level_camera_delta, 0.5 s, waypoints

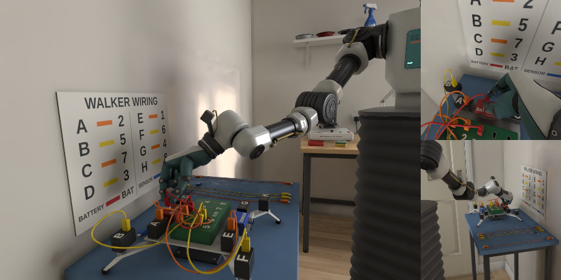R -104 219 546, -27 82 -50, -91 -5 41, 2, tips 16 35 125, 16 58 126, 6 45 64, -10 43 57, -22 41 52. Base. Camera 324, -1 16 99, 100 4 0

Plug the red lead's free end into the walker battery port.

R501502503500500500499t501518494i503483494m500500499r500500499l500501499 B500500500
